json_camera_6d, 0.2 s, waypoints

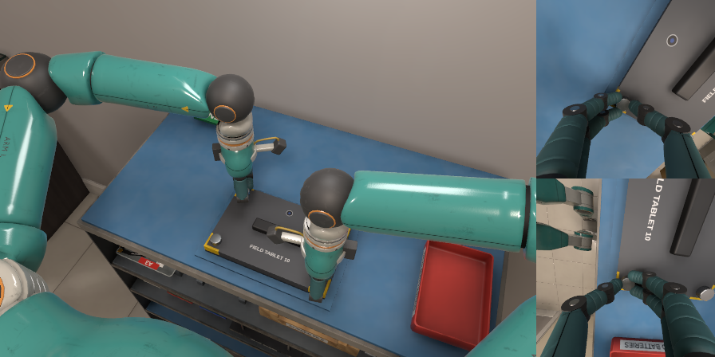R 84 167 688, 4 61 79, 22 -77 59, 7, tips 0 -13 145, 12 11 146, -12 13 146. L -47 22 806, 4 60 80, 7 79 -60, 8, tips 0 13 144, 12 -13 146, -12 -12 146. Base. Camera 700, -4 -61 -79
{"right": {"position": [0.084, 0.167, 0.688], "rotation": [-0.974, -0.151, 0.169, 0.223, -0.774, 0.592], "gripper": 0.007, "thumb": [0.000, -0.013, 0.145], "index": [0.012, 0.011, 0.146], "middle": [-0.012, 0.013, 0.146]}, "left": {"position": [-0.047, 0.022, 0.806], "rotation": [0.997, -0.075, 0.009, 0.065, 0.794, -0.605], "gripper": 0.008, "thumb": [0.000, 0.013, 0.144], "index": [0.012, -0.013, 0.146], "middle": [-0.012, -0.012, 0.146]}, "base": [0.000, 0.000, 0.000]}

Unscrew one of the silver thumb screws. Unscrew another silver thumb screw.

{"right": {"position": [0.085, 0.166, 0.688], "rotation": [-0.969, 0.212, -0.125, -0.244, -0.757, 0.607], "gripper": 0.000, "thumb": [0.000, 0.009, 0.134], "index": [0.012, -0.004, 0.139], "middle": [-0.012, -0.006, 0.138]}, "left": {"position": [-0.045, 0.022, 0.806], "rotation": [0.859, -0.429, 0.281, 0.511, 0.672, -0.536], "gripper": 0.000, "thumb": [0.000, -0.007, 0.134], "index": [0.012, 0.004, 0.139], "middle": [-0.012, 0.003, 0.139]}, "base": [0.000, 0.000, 0.000]}
